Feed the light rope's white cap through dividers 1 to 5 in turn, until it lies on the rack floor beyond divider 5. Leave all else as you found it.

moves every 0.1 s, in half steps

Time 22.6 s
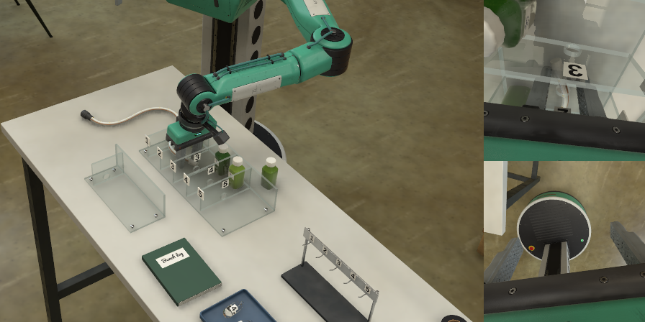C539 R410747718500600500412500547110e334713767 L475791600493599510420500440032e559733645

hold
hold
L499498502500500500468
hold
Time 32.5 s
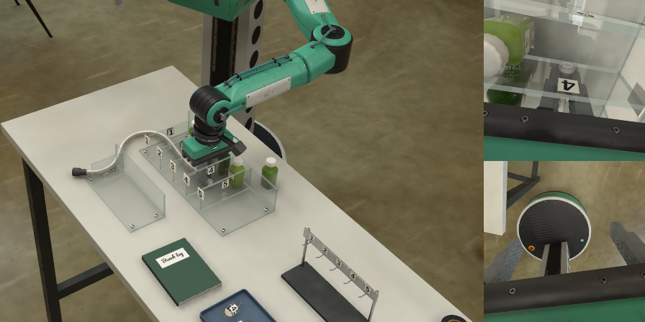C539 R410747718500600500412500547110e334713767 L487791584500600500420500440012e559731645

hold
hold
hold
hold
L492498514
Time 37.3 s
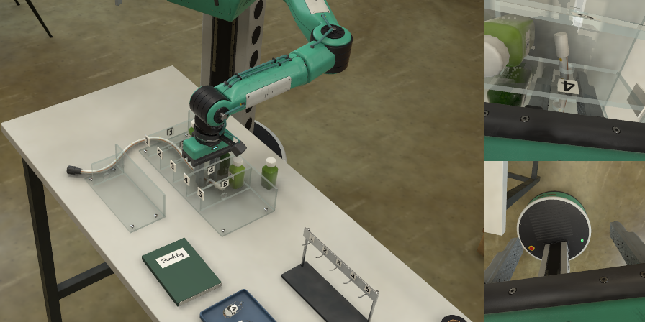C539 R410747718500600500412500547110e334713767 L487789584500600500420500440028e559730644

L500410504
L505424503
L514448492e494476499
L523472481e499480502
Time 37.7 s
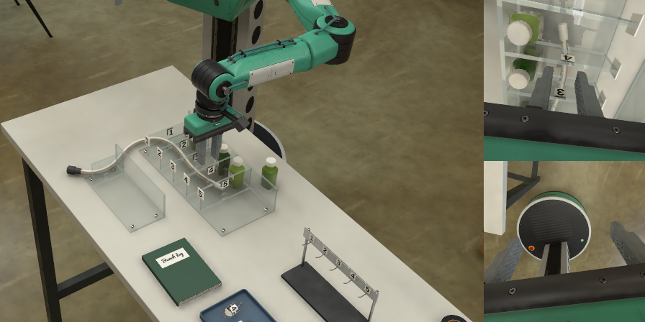C539 R410747718500600500412500547110e334713767 L488773583500600500420500440028e560724645

L529494476e499494502
L528512477
L517542487
L505562499
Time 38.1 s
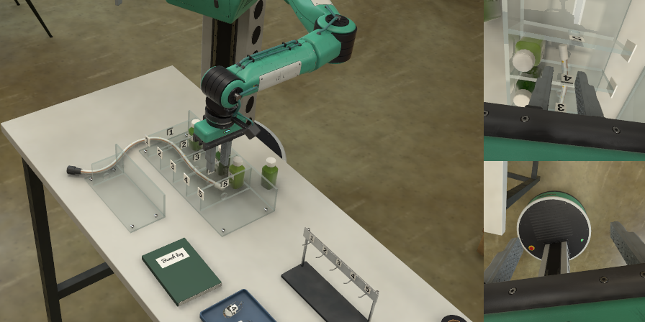C539 R410747718500600500412500547110e334714767 L493776579500600500420500440028e560725645

L501568505
L500554504
L498538503
L498524503
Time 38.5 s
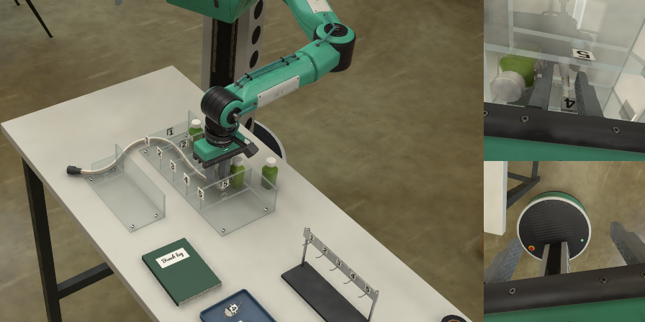C539 R410747718500600500412500547110e334714767 L493788579500600500420500440028e561731645

L499510502
hold
hold
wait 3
L496498500
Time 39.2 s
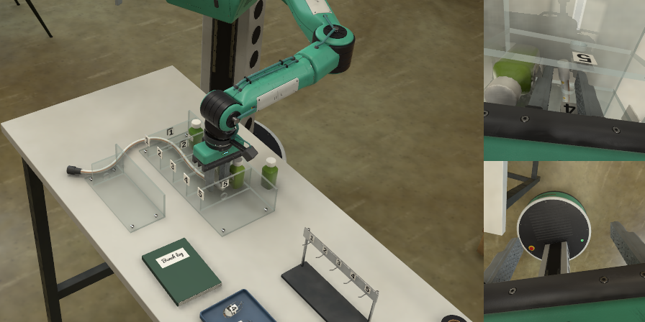C539 R410747718500600500412500547110e334714767 L493790579500600500420500440028e560731645

L492498498
L492498498500500500472
hold
hold
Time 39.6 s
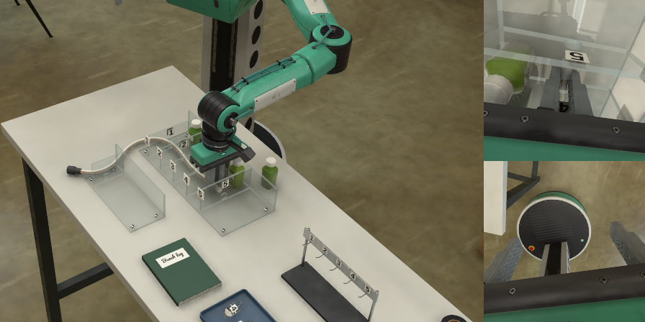C539 R410747718500600500412500547110e334714767 L491790578500600500420500440011e559731644

hold
L501498498
L503498495
L504500493
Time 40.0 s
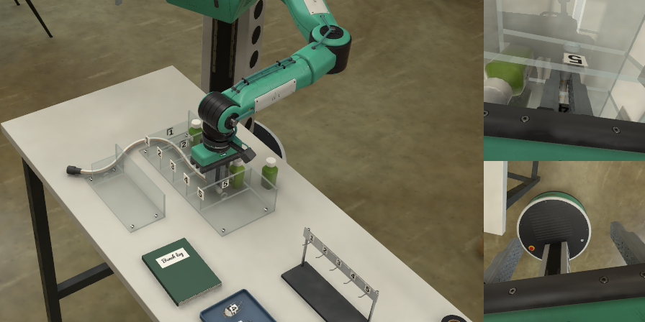C539 R410747718500600500412500547110e334714767 L492790577500600500420500440011e558731644

L507502493
L507502493
L507500493
L507498493
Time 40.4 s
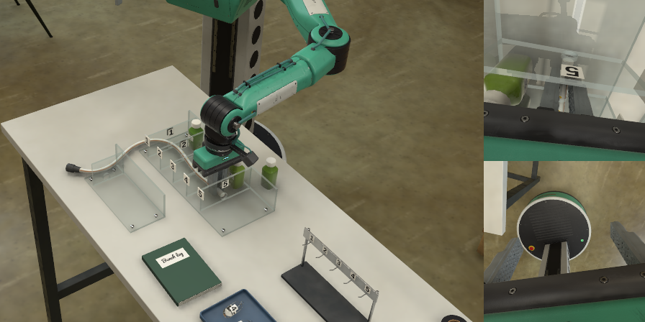C539 R410747718500600500412500547110e334714767 L493791575500600500420500440011e558732644

L507496493
L507496493
L507498493
L508498491
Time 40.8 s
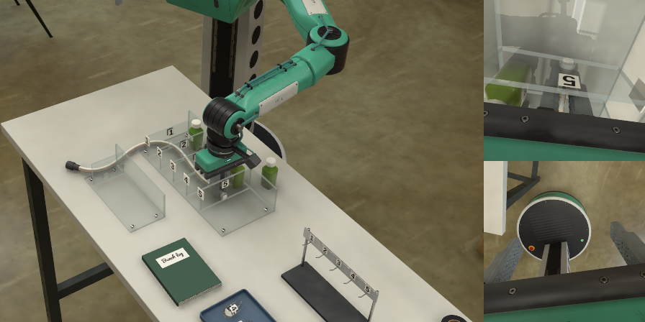C539 R410747718500600500412500547110e334714767 L494791573500600500420500440011e557732644

hold
hold
hold
hold
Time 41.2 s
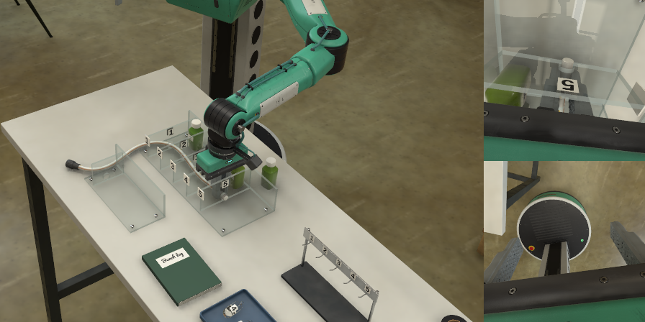C539 R410747718500600500412500547110e334714767 L495791573500600500420500440011e557732644

L502498501500500500517
hold
hold
hold
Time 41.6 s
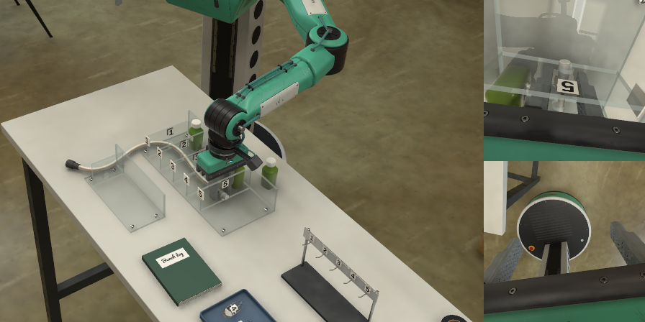C539 R410747718500600500412500547110e334714767 L495791573500600500420500440028e557732644

L495498511
L484500526
L476500535
L482500526
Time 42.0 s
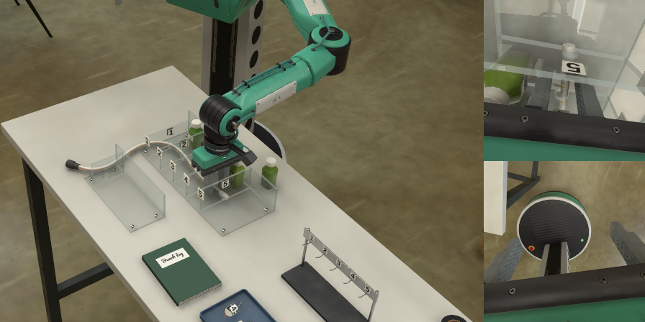C539 R410747718500600500412500547110e334714767 L492791577500600500420500440028e558732644

L490498513
L497498505
hold
hold
L501496503500500500472
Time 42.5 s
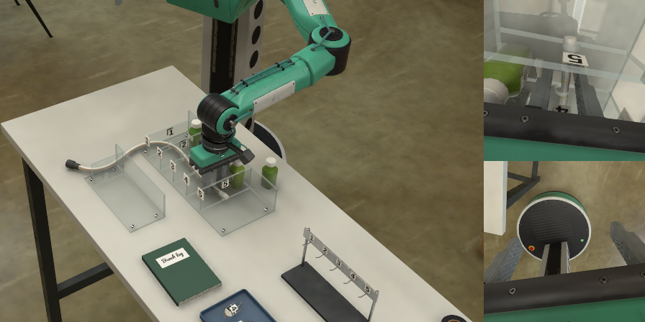C539 R410747718500600500412500547110e334714767 L491791578500600500420500440028e558732644

hold
hold
hold
L506498494
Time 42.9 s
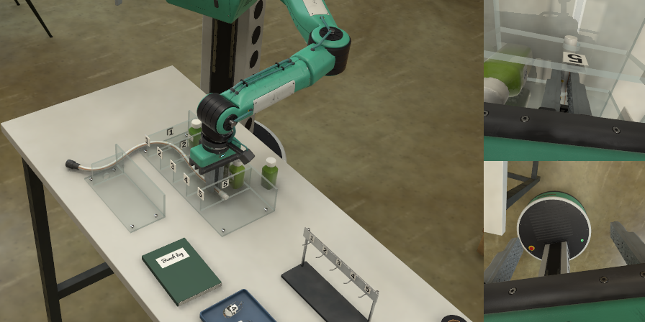C539 R410747718500600500412500547110e334714767 L491791578500600500420500440009e558732644

L520496475
L528496466
L520496479
L508498495498502499519
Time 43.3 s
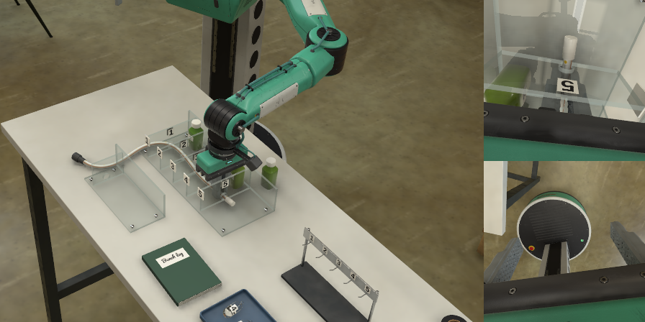C539 R410747718500600500412500547110e334714767 L495791573500600501420500440010e556733644

hold
hold
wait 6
L499496502
hold
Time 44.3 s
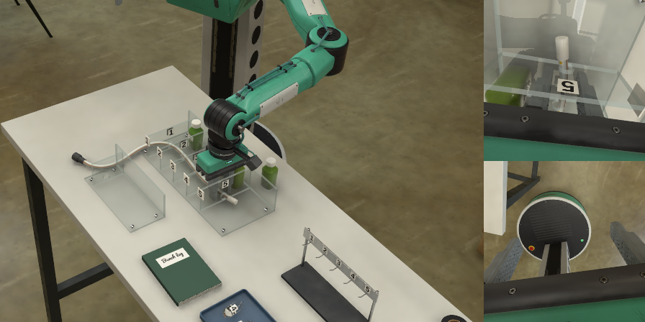C539 R410747718500600500412500547110e334714767 L495791573500600500419500441028e557732644

hold
hold
L488498520e498494499
L475498537
L477498533
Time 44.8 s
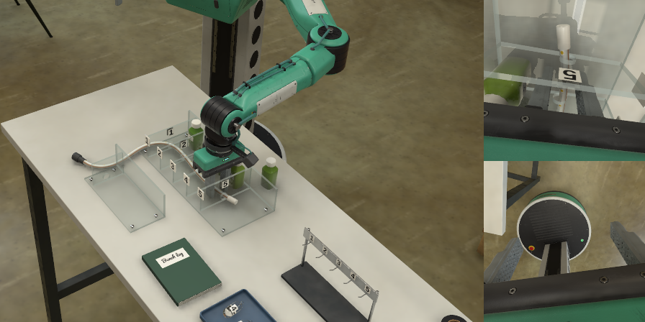C539 R410747718500600500412500547110e334714767 L492791576500600500419500441028e558731644

L489498519
hold
hold
L501498503500498500472
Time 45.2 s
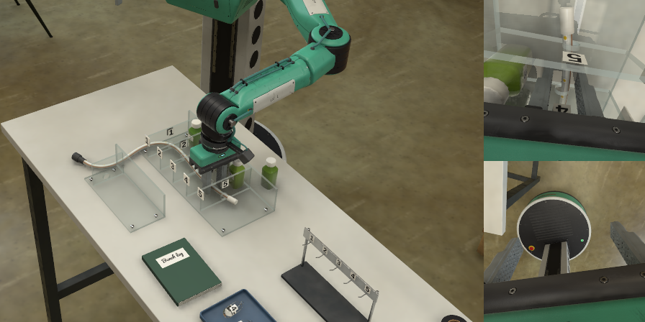C539 R410747718500600500412500547110e334714767 L491791578500600500420500441028e558732644

hold
hold
hold
L502494501
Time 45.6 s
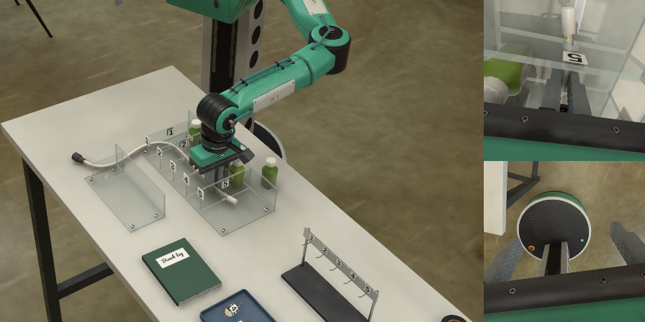C539 R410747718500600500412500547110e334714767 L491791578500600500420500440009e558732644

L506480494
L513466487
L512470488
L507472493
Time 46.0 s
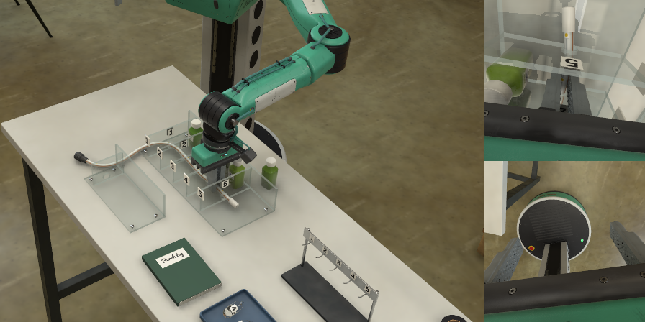C539 R410747718500600500412500547110e334714767 L492789576501600501420501440009e558731644

L505474496
L506480494
L513496487
L517510480497500501500
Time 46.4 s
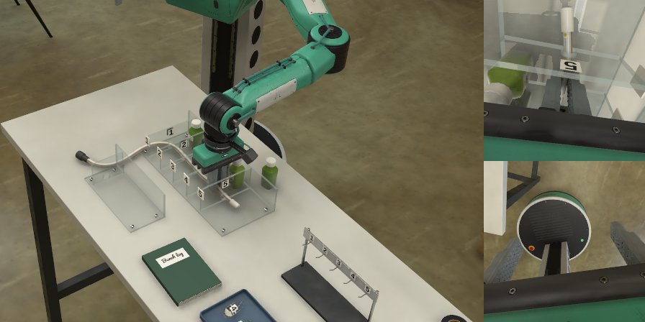C539 R410747718500600500412500547110e334714767 L493789575500600501420501440009e557731644

L516512482
L510508492498500499519
L503502499
hold
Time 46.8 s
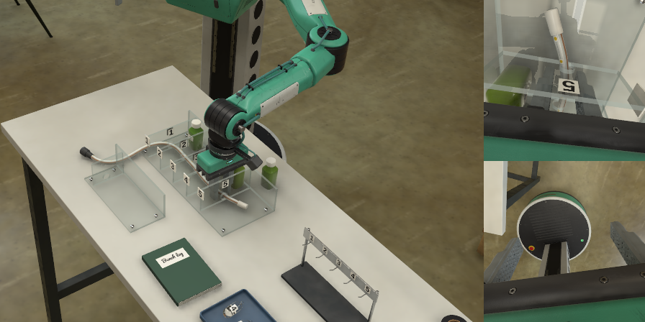C539 R410747718500600500412500547110e334714767 L495791573500600500420500440028e557732644

hold
hold
hold
L500466504
